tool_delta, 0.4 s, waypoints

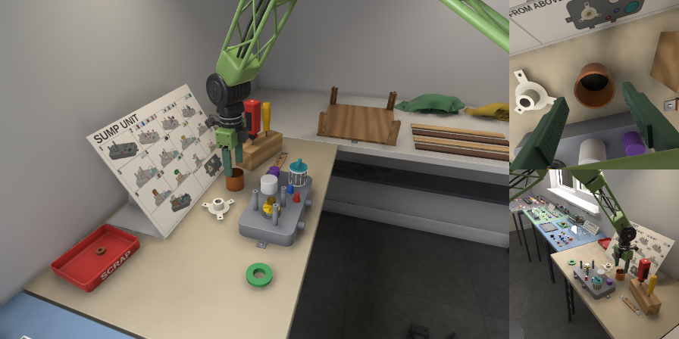R -71 472 766, 0 100 0, 34 0 94, 71. Camera 546, -1 53 85, 100 2 0

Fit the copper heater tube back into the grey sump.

R501500538500500499500
